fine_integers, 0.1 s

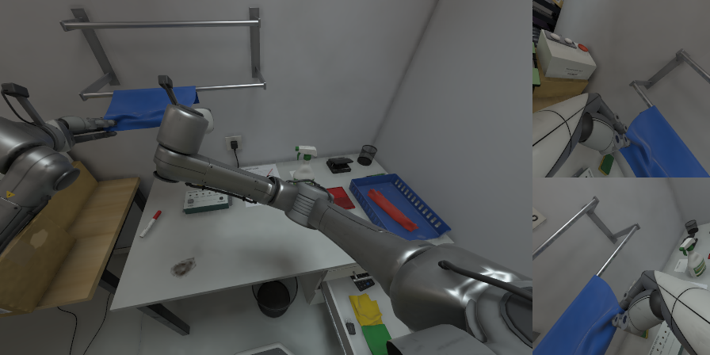R 704 118 1215, 71 64 -31, 58 -77 -26, 0, tips 17 42 135, 24 53 135, 6 52 136, -11 51 131. L 707 314 1215, 70 -65 -31, -59 -76 27, 0, tips 18 -45 135, 26 -54 136, 6 -55 135, -11 -52 131. Base. Head -11 43. Camera 137 -14 1475, 71 -15 -68, -20 -98 0
70450,11789,121505,-21123,-4874,-13720,0,1705,4189,13486,2440,5251,13515,555,5211,13590,-1109,5136,13131,70698,31374,121536,20958,-4958,13654,0,1759,-4519,13487,2566,-5445,13579,623,-5465,13506,-1106,-5167,13089,0,0,0,-1999,7493

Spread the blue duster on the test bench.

69934,9961,119022,-21395,-4694,-13202,24,2093,7378,12009,2036,3553,12753,552,4285,13097,-1110,5162,13129,70194,29526,119109,21214,-4859,13148,0,2133,-7646,11939,2006,-3596,12717,564,-4544,13008,-1107,-5205,13086,2,-4,-3,-2005,7491
